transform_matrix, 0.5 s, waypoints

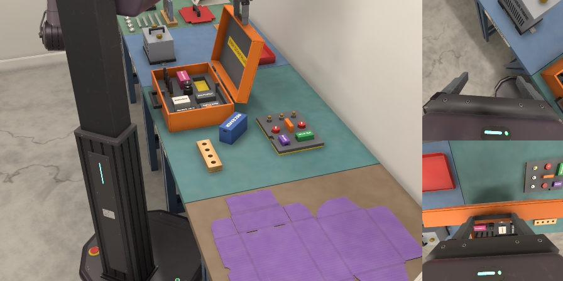R 422 -237 1116, -1 1 -100, -77 -64 0, 84. L 338 336 970, 34 0 -94, 0 -100 0, 110. Base. Camera -1229 -908 1817, 74 36 -57, 42 -91 -3
right matrix: 0.641 -0.767 -0.010 0.422 -0.767 -0.641 0.012 -0.237 -0.015 0.000 -1.000 1.116; gripper: 0.084
left matrix: 0.941 -0.002 0.339 0.338 -0.002 -1.000 -0.002 0.336 0.339 0.001 -0.941 0.970; gripper: 0.110
base: 0.000 0.000 0.000

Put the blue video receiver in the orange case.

right matrix: 0.647 -0.763 -0.002 0.423 -0.763 -0.647 -0.001 -0.236 -0.001 0.002 -1.000 1.118; gripper: 0.098
left matrix: 0.941 -0.002 0.338 0.338 -0.002 -1.000 -0.002 0.337 0.338 0.001 -0.941 0.969
